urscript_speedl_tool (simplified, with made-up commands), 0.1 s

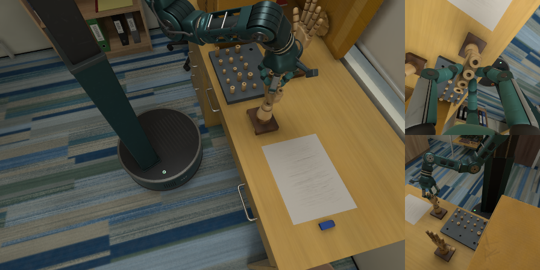R 197 546 475, 2 100 3, -97 3 -23, 23, tips 0 -30 152, 12 7 150, -14 8 150. Base. Camera 1512, -3 87 48, 100 3 0

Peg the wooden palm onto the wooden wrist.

speedl(in_tool([0.003, 0.000, 0.032, 0.00, 0.00, 0.00]), a=5)
rq_move(241)
set_thumb([0.000, 0.000, 0.000])
set_index([0.000, 0.000, 0.000])
set_middle([0.000, 0.000, 0.000])
set_base([0.000, 0.000, 0.00])
